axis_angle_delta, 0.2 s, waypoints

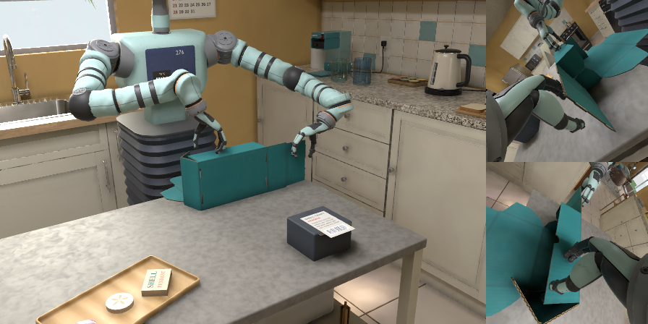R 451 -59 173, -12 -20 -97, 48 84 -23, 51, tips 13 6 105, 18 70 105, 3 71 105. L 525 247 111, -3 -25 -97, -2 97 -25, 54, tips 12 -6 105, 18 -73 106, 4 -72 106. Base. Camera 1636 -644 605, -81 48 -34, 52 85 -3

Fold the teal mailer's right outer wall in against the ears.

right position: 0.1 -0.1 -1.1; rotation: -0.80 0.59 -0.06 1.6; gripper: 6.4; thumb: 0.0 0.0 0.0; index: 0.0 1.4 -0.1; middle: 0.0 1.1 0.2
left position: 0.1 0.0 -0.3; rotation: 1.00 0.03 0.06 0.4; gripper: 5.4; thumb: 0.0 -0.1 0.0; index: 0.0 0.0 0.0; middle: 0.0 0.0 0.0
base: 0.0 0.0 0.0
